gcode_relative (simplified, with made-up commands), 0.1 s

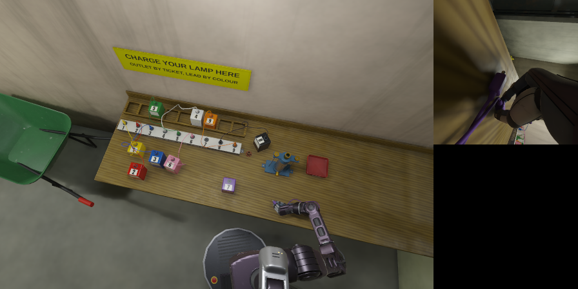R 322 -230 12, 67 37 -64, -48 88 0, 3, tips 12 27 104, 15 47 106, 6 37 57, -8 33 52, -17 33 47. Base. Camera 176 104 1387, 37 -4 -93, -14 -99 -1

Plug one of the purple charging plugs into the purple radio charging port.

G91 G1 X1.2 Y0.9 Z4.6 A-0.1 B0.5 C-0.5 S0.0
M100 (middle) 0.0 0.0 -1.6
M100 (ring) 0.1 -0.1 -1.4
M100 (little) -0.4 0.0 -0.9
